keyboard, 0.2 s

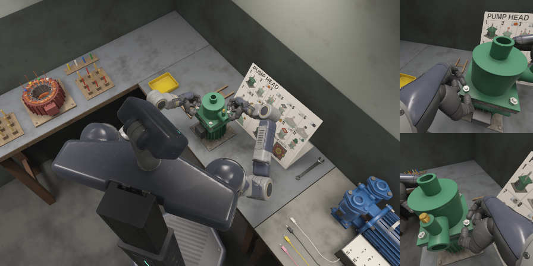R 85 1294 885, -68 73 -5, -8 0 100, 10, tips 17 29 106, 18 65 108, 6 43 75, -10 40 66, -21 39 59. L -48 1295 906, 54 82 -20, -37 1 -93, 10, tips 16 -29 106, 18 -65 108, 6 -44 74, -10 -40 66, -21 -39 59. Base. Camera 1466, -3 86 52, 100 3 0

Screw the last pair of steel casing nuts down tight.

-
